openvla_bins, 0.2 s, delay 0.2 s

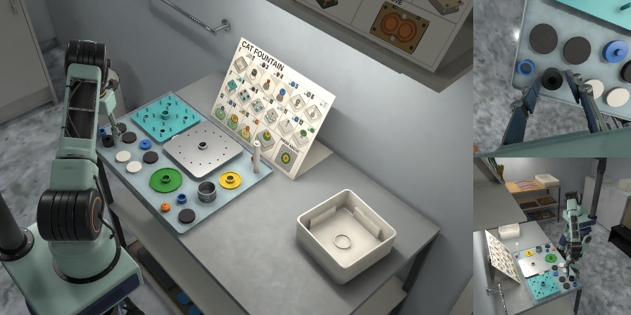R -436 -73 1692, 0 69 72, 97 19 -18, 56. Base. Camera 1205, -1 -69 -72

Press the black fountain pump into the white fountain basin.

128 128 128 128 128 128 103 128 128 128
